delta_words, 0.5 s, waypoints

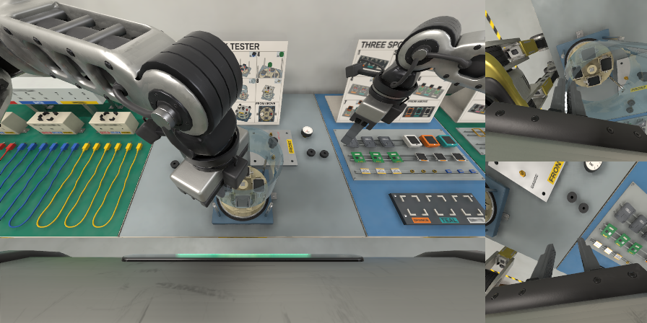R 290 328 290, 0 100 0, 71 0 71, 40. L -40 288 120, -1 100 0, 50 1 86, 6. Base. Head 0 58. Camera 526, 0 85 53, 100 0 0

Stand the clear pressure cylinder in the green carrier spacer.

R right 0 L down 69 near 2 tipaway 1 close 6 B500500500 E500500
